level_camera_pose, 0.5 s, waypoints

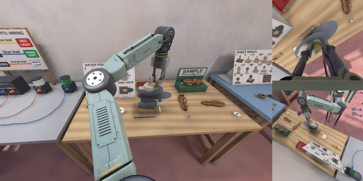R 128 320 520, 0 100 0, 82 0 -57, 30. Base. Head 2 37. Camera 1362, 0 60 80, 100 0 0
R532580380500600500582500443030 B500500500 E500500

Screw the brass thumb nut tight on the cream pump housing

R532580380500600501590500543030
